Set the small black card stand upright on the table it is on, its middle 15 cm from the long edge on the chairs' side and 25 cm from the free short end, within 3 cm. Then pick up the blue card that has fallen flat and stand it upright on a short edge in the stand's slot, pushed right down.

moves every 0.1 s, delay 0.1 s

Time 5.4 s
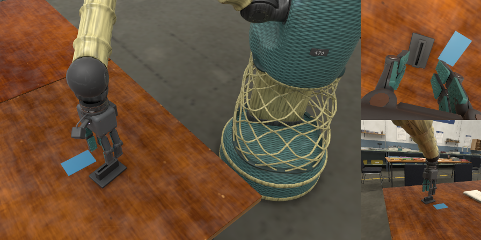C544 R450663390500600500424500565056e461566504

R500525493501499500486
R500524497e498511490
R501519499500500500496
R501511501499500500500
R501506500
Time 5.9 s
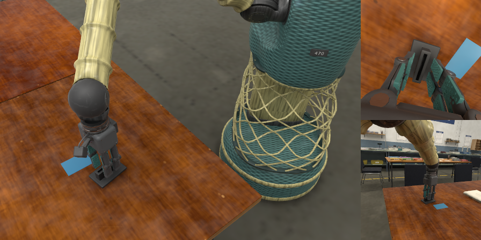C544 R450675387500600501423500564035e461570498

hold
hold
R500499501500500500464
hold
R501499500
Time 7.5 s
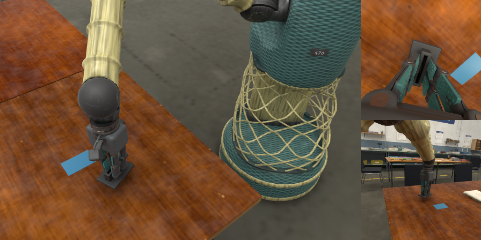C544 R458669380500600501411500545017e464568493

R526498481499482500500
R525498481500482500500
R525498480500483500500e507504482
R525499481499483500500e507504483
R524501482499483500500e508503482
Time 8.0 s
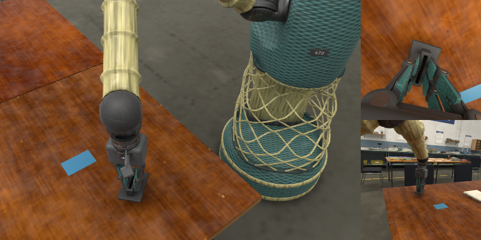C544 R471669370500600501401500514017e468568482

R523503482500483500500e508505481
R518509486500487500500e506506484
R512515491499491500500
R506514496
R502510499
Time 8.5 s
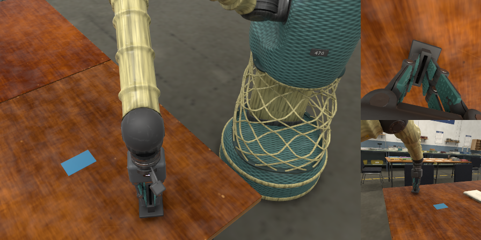C544 R481673361500600501401500487017e472571473

R501506500500500500500
R500503500
R501501500
hold
hold
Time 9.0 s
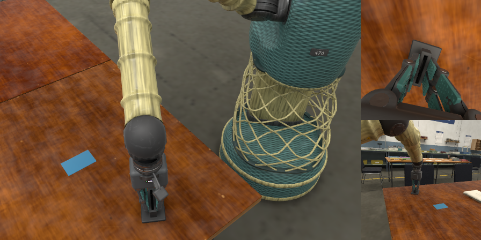C544 R482676361500600501401500486017e472572472

hold
R500501501499500500532
hold
hold
R501499500500500500500
hold
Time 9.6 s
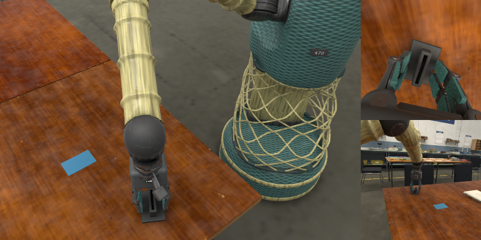C544 R482677361500600500401500486050e472572472

hold
hold
hold
R500492500
R500482500500501500500
R497470502500503500500
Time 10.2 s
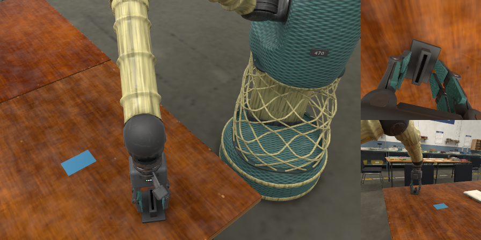C544 R482675361500600500401500486050e472572472

R490464505500506500500e498489514
R476474509499511501500e493494518
R464491514499516501496e489500520
R458500516499518500500e488502520
R457500516499518500492e488503519
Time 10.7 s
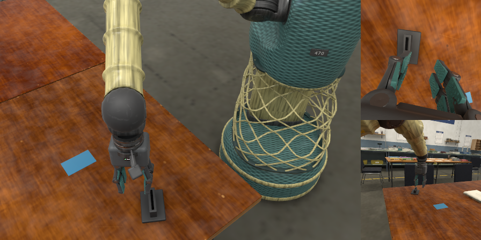C544 R470663366499600499400499506046e470568480

R458500516499518501500e489504518
R458501516499519501496e490504517
R457501516499519501500e491504516
R457500516499518501496e491505515
R458501516499518502500e492505514
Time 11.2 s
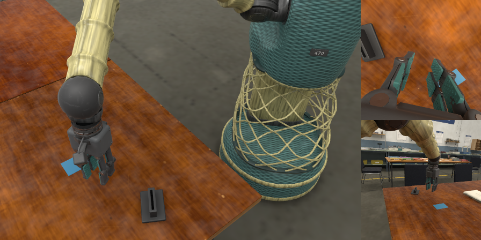C544 R446664374498600497408500540034e464570490

R458503516499518502495
R458505516499518501500
R459505516498518501500
R460507515498517501500e493508509
R464508514499516501500e493510506
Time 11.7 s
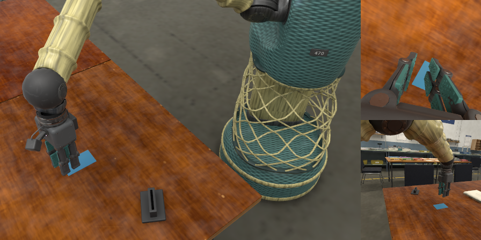C544 R423666383495600495427500568027e459573497

R473507510500512501500e496507503
R483504507500508501500
R493500503
hold
R503497499500500501500
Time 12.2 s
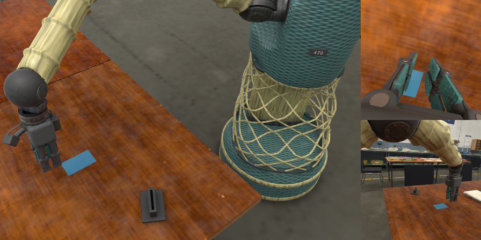C544 R412670387494600495439500579027e457576498

hold
R503499500
R503504498
R503510495
R503517494500499501500
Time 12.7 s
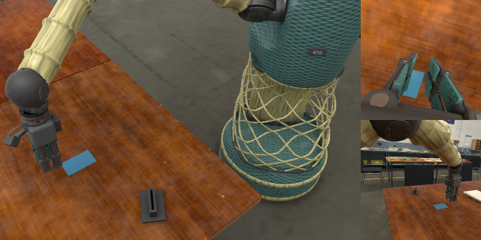C544 R412670386493600495439500579027e458575498

R502521495
R500520497
R499515499499500500500
R498509500
R498505501
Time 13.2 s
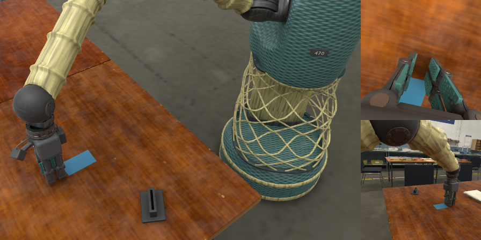C544 R413679384492600495438499578027e458579493

Re497505501
R501502500
hold
hold
R503502502
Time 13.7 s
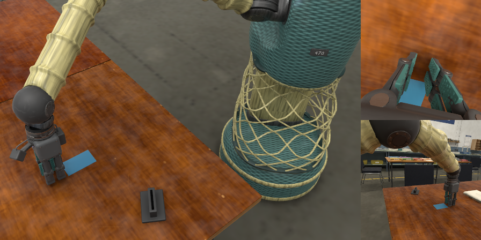C544 R413680384492600495438500578027e457580494

R505501504
R511502509
R516501513
R522502519500504499500
R526502524500509499500
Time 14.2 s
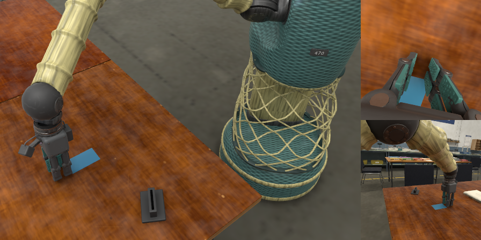C544 R418679388492600494438499579027e457578498

R530502527500512499500e498487526
R533502529501514499500e500486526
R535502527501515499497e503484521
R537502525500516499500e506481517
R538502523500516500500e508480513
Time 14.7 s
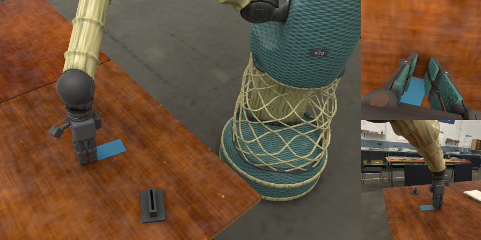C544 R434679402491600496459500591024e457570510

R538502521501515499500e509480508
R539502518501515499500e511479504
R540502515500515499500e513479501
R542502513500512499500e513481498
R543502509501507500500e513483494
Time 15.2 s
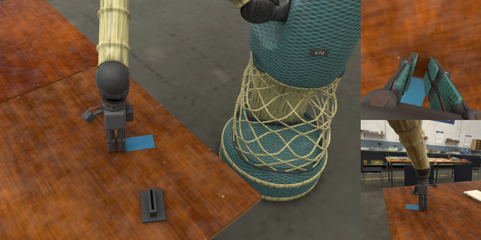C544 R455679412490600498485500599024e463558515

R543502505501499500500e511486493
R543502502500492500500e509490493
R543502503500489500500e507492494
R542502504500489500500e507493495
R537502505500491500500
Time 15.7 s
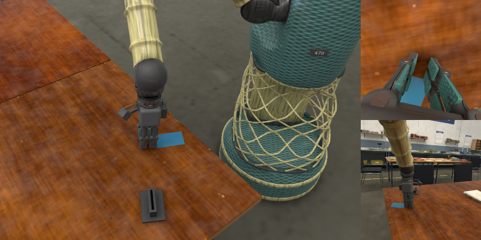C544 R478679415490600498478500597024e469550512

R531502506500493500500
R525502505
R519502505e503497497
R512502503e500500499
R507502502e500500498
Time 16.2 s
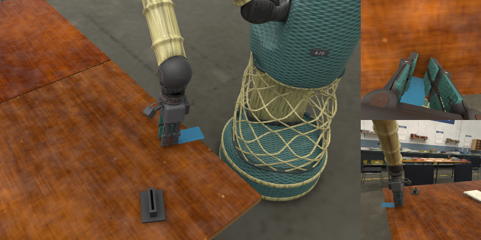C544 R491679418490599497470500595024e473546510

R504502501e500500498
Re500501499
hold
hold
R500500499501498501500
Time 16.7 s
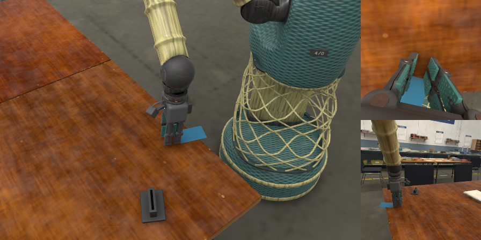C544 R493679418491600497470500595024e473546510

R500497499503496504503
R500492499504494508500
R500486498506491510503
R502483498507489512500
R503484499507489512500e528479481
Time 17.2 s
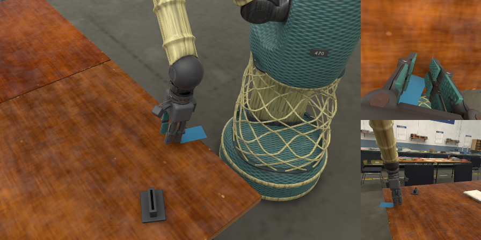C544 R493675418479598503460489591029e480540505

R506485501507489512500e529481481
R509487502507489512500e532481479
R513490503507489513500e535481476
R516493504507489513504e536484474
R517497505507489513500e537486473
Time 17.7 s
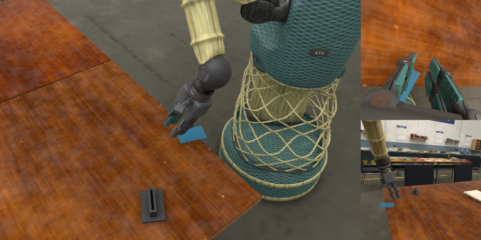C544 R498669418456589508447467578029e496529494

R517499505507489512505
R518499505508489512500
R517499506508490512500
R517500506507490513500
R517500505507489513500e540497473
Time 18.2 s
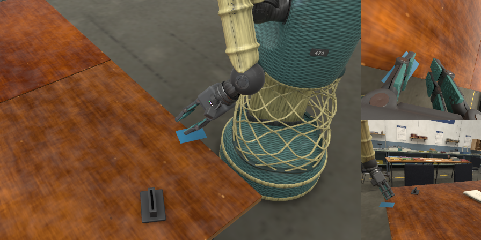C544 R507668421435576509443444561034e517523479

R517499505507489512503
R517500506507489512500
R517500506507489512500
R517500506508489512500
R516500506507489512500e539506477
